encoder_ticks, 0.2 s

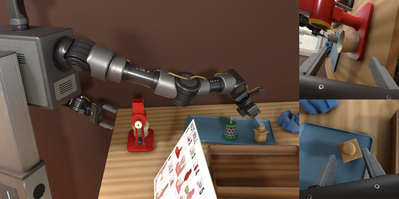R joints 36 62 -20 47 -47 -36 88, 527 -817 111, 36 -44 -82, -77 -64 0, 51. L joints 60 11 -125 96 24 -2 -28, 354 -157 80, 1 -97 -24, -11 23 -97, 84. Torso joints 823. Base. Camera -780 -957 769, 82 42 -40, 44 -90 -4
2460,2751,1826,2583,1511,1644,3046,51,2728,2173,622,3142,2318,2025,1733,84,823,0,0,2048

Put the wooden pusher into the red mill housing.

2518,2711,1793,2459,1576,1680,2948,51,2728,2173,622,3142,2319,2025,1733,84,823,0,0,2048
